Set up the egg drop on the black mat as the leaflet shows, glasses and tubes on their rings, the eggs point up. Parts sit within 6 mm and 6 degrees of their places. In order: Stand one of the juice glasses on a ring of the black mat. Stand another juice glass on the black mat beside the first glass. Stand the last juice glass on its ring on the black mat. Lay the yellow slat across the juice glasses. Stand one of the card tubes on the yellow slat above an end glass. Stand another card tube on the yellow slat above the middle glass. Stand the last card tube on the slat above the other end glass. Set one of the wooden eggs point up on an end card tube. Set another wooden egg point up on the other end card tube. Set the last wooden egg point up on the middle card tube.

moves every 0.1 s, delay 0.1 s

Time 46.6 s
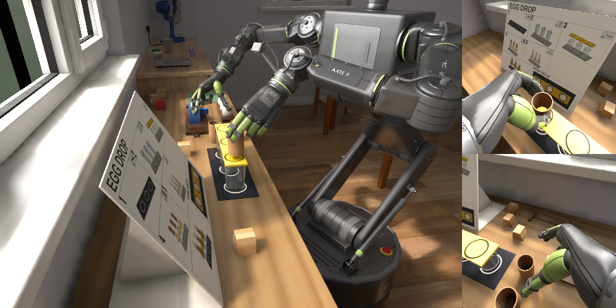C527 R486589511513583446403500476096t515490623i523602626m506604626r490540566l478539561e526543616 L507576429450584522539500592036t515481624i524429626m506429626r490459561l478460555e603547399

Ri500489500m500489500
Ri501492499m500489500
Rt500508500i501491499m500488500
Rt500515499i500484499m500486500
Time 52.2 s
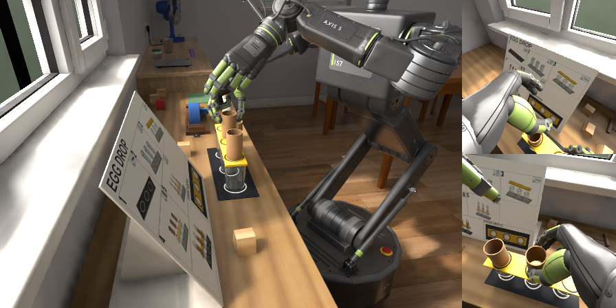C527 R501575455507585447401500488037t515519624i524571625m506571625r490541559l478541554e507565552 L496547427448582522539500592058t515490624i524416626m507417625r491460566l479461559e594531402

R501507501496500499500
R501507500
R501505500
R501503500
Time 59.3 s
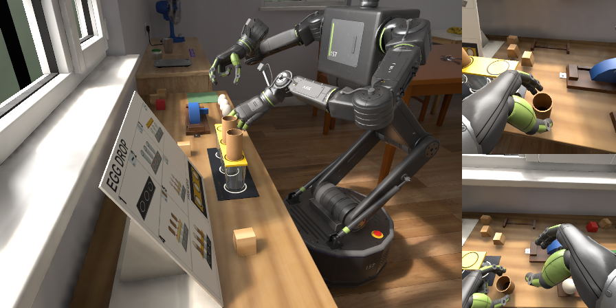C527 R498569530494583444401501512059t515510624i524584625m506583625r490540566l479539560e526562623 L508603506467583546580499560058t515490624i524416626m507417625r491460566l479461559e592563439

hold
hold
R498502510 Lt500488500i500511500m500512500
R494506521 L500499500
R491510532500502500500 L500500500t500488500i500511500m500512500
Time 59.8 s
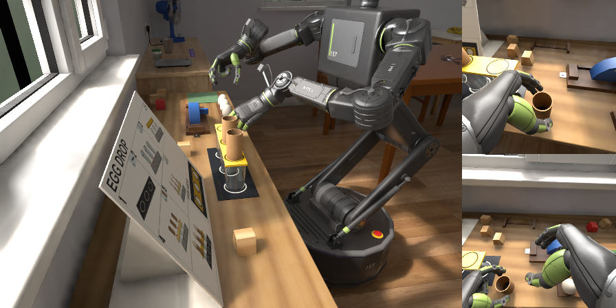C527 R497570531494583444401501512059t515510624i524584625m506583625r490540566l479539560e527562624 L508603506467583546580499560055t515488624i524418626m507419626r491460566l479461559e592563439

R488514541500503500500 Lt500492500i500507500
R488516547500503500500 Lt500501500i500502500m500501500
R490516550501503500500e529484547 L501498500t500497499i499503499m500503499r500499499l500500499
R494516551501504500500e531477545 L501496500t500495499r500500497l500500497
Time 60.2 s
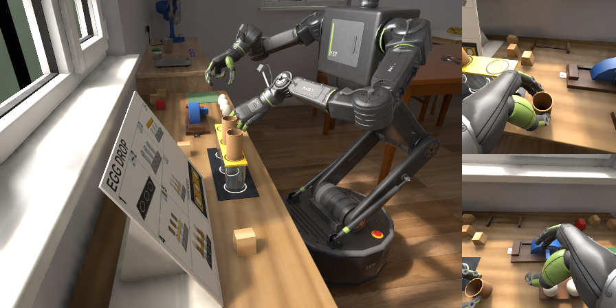C527 R491577551492583445401501516059t515510624i524584625m506583625r490540566l479539560e539559647 L507603506467583545580499560037t515481625i524428626m507428626r491460566l479461559e592563439

R497516551501505501500e534472544 L501493500t500492499i499504499m500504499
R502517551501504501500 L501485499r500500497e496490498
R505517551501504500500 L501475498r500500497l501499498e495485496
R508516551501504500500 L500464495500499500500t501494499l501499498e495481495
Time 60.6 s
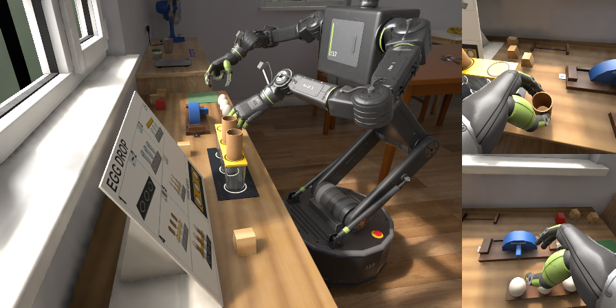C527 R490585573488584447402500522059t515510624i524584625m506583625r490540566l479539560e554544665 L507598506467583545580499560036t515480625i524429625m507429626r491460562l479461556e590559438

R511516549501504500500 L499456490500498500500r499499498e495476494
R512515543 L496455482500495500500
R511513535500502500500 L493460475500491499500l500499499
R507509522 L491471470499487499500r500499499
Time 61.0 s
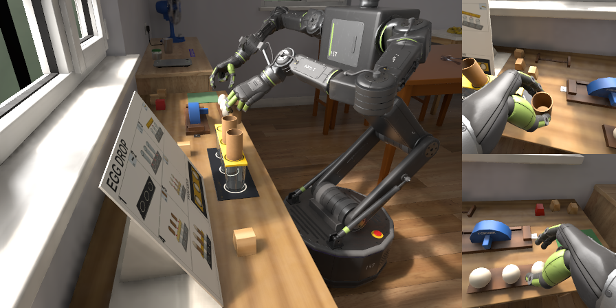C527 R494592593486584448404500526059t515510624i524584625m506583625r490540566l479539560e565523671 L506581500464583543576499564036t515480625i524429625m507429626r490459560l479460555e589550435

R504506511 L491481467499485499500
R502503504 L490489465499483499500
L490494465499484500500e499492499
L491499470499488500500
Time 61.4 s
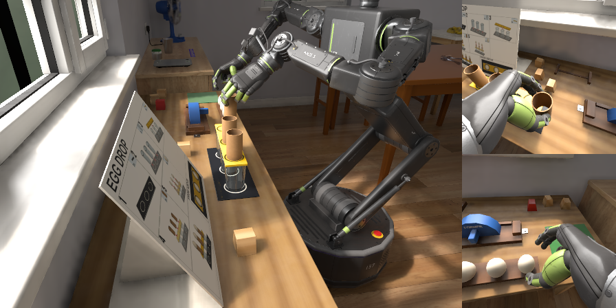C527 R495595598486584448404500527059t515510624i524584625m506583625r490540566l479539560e566520671 L502574487458584534562499578036t515480625i524429625m507429626r490459559l479459554e589547434

L493503476500492500500
L497506486500496500500
L500507494
L501505499
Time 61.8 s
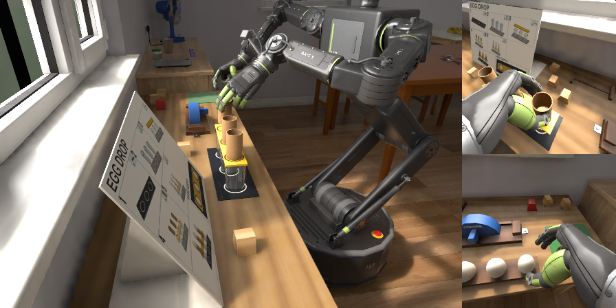C527 R495595598486584448404500527059t515510624i524584625m506583625r490540566l479539560e566521671 L498575477454584528551499586036t515480625i524429625m507429626r490459559l479459554e590546434

hold
hold
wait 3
R500499499
hold
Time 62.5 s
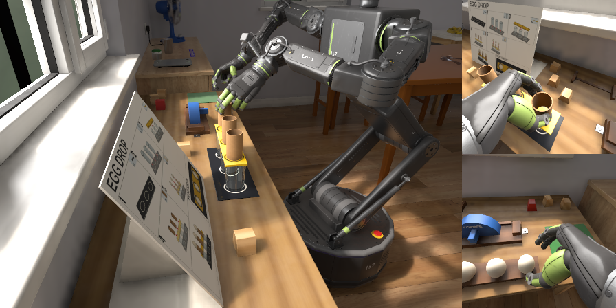C527 R495595598486584448404500527059t515510624i524584625m506583625r490540566l479539560e566521671 L498576476454584528551500586036t515480625i524429625m507429626r490459559l479459554e590547434

hold
L501499499t499494499i500503500
hold
R501504497 L501501498
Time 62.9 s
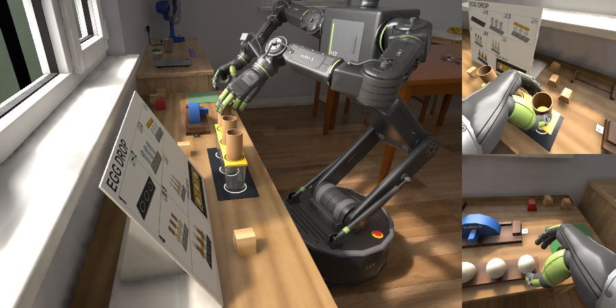C527 R495595598486584448404500527059t515510624i524584625m506583625r490540566l479539560e566521671 L498576476454584528551500586036t515480624i524429626m507429626r490459559l479459554e590547434

R500513492 L500504498
R499520489 L500506498
R498523488 L500506499
R498520490 L501505499
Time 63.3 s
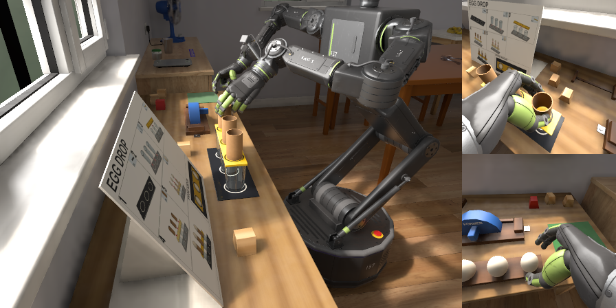C527 R494601595486584448404500527059t515510624i524584625m506583625r490540566l479539560e562530670 L498578476454584528551500586036t514480624i524429626m507429626r490459559l479459554e590548434

R499514492 L501503499
R501507495 L501501499t501493499m499504499
R501502498
hold
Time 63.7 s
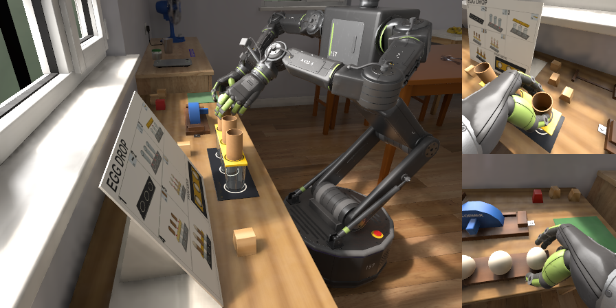C527 R493607592485584448404500527059t515510624i524584625m506583625r490540566l479539560e561535669 L498579476454584528551500586036t514480624i524429626m507429626r490459559l479459554e591549434

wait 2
Rt500512500i500488500m500488500 L501501500t500497500i500502500m500502500
R501499500 Lt499500500i500501500m501500500
R501500500t500511500i500488500m500488500 Lt500502500i500498500m500498500
Rt500503500i500494500m501500500 Lt500504500i500495500m500496500
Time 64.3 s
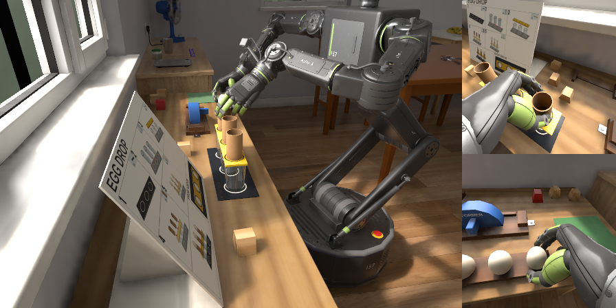C527 R493607592485584448404500527042t515518625i524575626m506575625r490540566l479539560e561535669 L498580476454584528551500586037t515481625i524429626m506429626r490459559l479459554e591549434

Ri499499499m500498499 L501498500t500510500i500487500m499488500r500500502l500501501
R501498499t500505499i499498499m500497499r500501498l500500498 L501495499m500489500r500500503
R501496499r500500497l501500497 L501485499t500506499i500493499r500500504l500501502
R501493499t500507499i500496500m500495499 L501474497t501501499
